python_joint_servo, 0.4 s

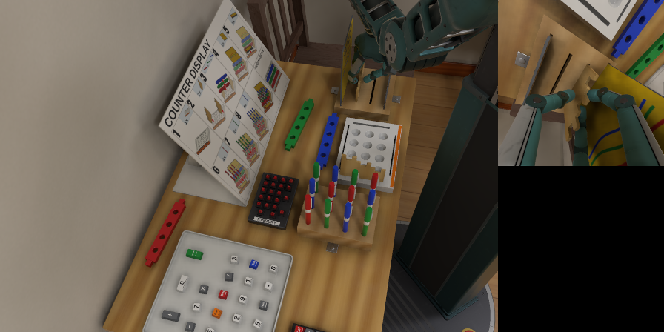R joints 110 26 56 -22 -93 -63, -72 -403 69, 18 -18 -97, 67 -69 26, 23, tips 0 -20 152, 17 10 152, -17 10 152. Torso joints 802. Base. Camera 517 260 936, -20 -54 -82, -87 48 -11
arm.servo_j([1.912, 0.451, 0.970, -0.392, -1.621, -1.093])
arm.gripper.move(0.023)
arm.move_thumb(0.000, -0.020, 0.152)
arm.move_index(0.017, 0.010, 0.152)
arm.move_middle(-0.017, 0.010, 0.152)
torso.move(0.802)
base.move(0.000, 0.000, 0.000)

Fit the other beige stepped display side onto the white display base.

arm.servo_j([1.911, 0.451, 0.970, -0.393, -1.620, -1.091])
arm.gripper.move(0.017)
arm.move_thumb(0.000, -0.015, 0.152)
arm.move_index(0.014, 0.008, 0.152)
arm.move_middle(-0.013, 0.008, 0.152)
